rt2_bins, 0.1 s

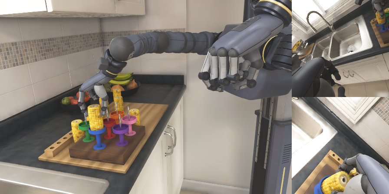R 676 75 174, 0 0 -100, 88 -47 0, 35, tips 15 21 124, 24 71 125, 6 71 125, -10 43 56, -22 42 51. L 441 441 307, 0 0 -100, -99 17 0, 6, tips 17 -32 106, 18 -63 108, 7 -43 74, -10 -40 66, -22 -39 60. Base. Camera 684 791 437, -23 -92 -31, -96 26 -6

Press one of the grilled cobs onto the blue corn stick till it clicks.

0 128 128 125 128 128 128 201 127 125 130 128 129 129 128 129 128 128 128 128 128 128 128 128 128 128 128 128 128 238 128 128 128 128 128 128 128 128 128 128 128 128 128 128 128 128 128 128
